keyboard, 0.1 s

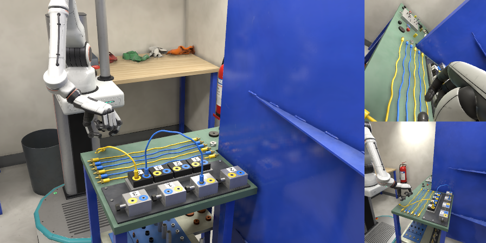R -297 672 1325, 18 96 -20, 98 -16 8, 12, tips 25 43 155, 25 91 156, 9 61 106, -14 57 94, -31 55 85. Base. Camera 787, 1 41 91, 100 -2 0

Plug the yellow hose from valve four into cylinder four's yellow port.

> a6 f4 w5 i3 e2 j1 x1
